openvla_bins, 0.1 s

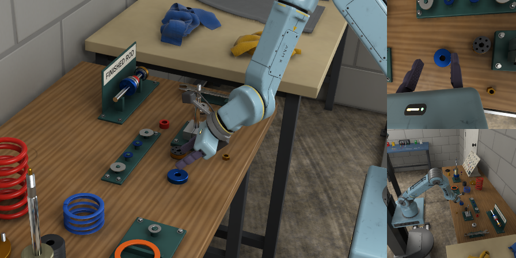R -17 45 1470, -74 52 43, 15 -50 85, 59. Camera 860, 6 -86 -51

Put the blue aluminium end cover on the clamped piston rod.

125 134 132 128 128 128 207
